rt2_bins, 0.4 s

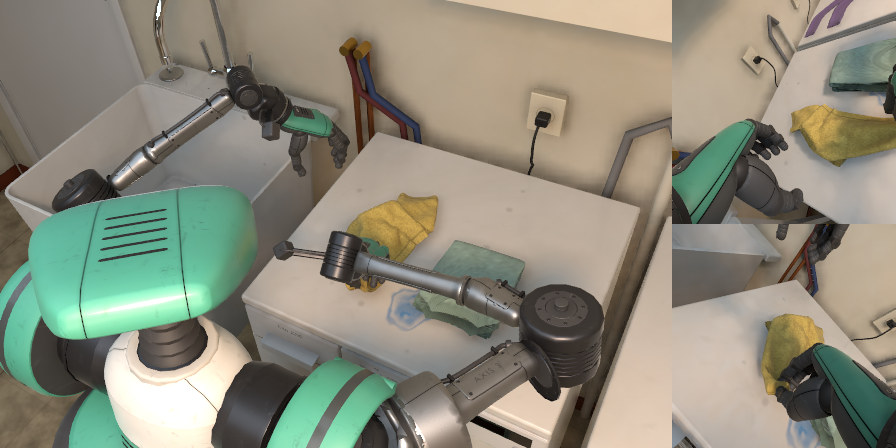R 434 -2 903, 1 0 -100, 97 26 1, 0, tips 16 48 121, 19 60 126, 4 55 124, -12 53 122, -28 55 109. L 578 151 1014, 0 0 -100, -72 69 0, 56, tips 15 -13 124, 21 -83 125, 4 -84 125, -12 -84 121, -28 -85 109. Base. Camera -197 -417 1831, 57 40 -71, 50 -86 -9

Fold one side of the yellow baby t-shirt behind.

0 128 128 128 128 128 128 255 128 128 128 128 128 128 128 128 128 128 128 128 128 128 128 137 88 115 127 127 109 121 128 123 128 128 131 128 128 130 128 128 130 128 128 131 128 128 128 128
